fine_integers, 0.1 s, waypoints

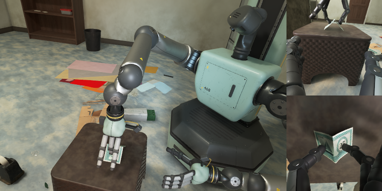R 626 -70 309, 0 -1 -100, 71 71 0, 33, tips 0 -27 145, 23 100 131, 0 23 147, -23 103 129. L 475 83 267, 69 -72 -1, -72 -69 0, 126, tips 0 76 145, 23 -74 147, 0 -74 147, -23 -74 147. Camera 857 370 841, -53 -68 -51, -81 57 8
62579,-7023,30912,12032,28987,-86,3282,0,-2735,14495,2303,10036,13123,0,2317,14692,-2303,10272,12892,47524,8349,26662,17552,-7429,17375,12610,0,7571,14488,2303,-7408,14653,0,-7408,14653,-2303,-7408,14654

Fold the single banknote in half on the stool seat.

62468,-7029,30971,12110,28929,-11,1983,0,-2100,14494,2303,10292,12945,0,1539,14693,-2303,10305,12945,47501,8316,26734,17652,-7370,17346,12610,0,7575,14485,2303,-7408,14653,0,-7408,14653,-2303,-7408,14653
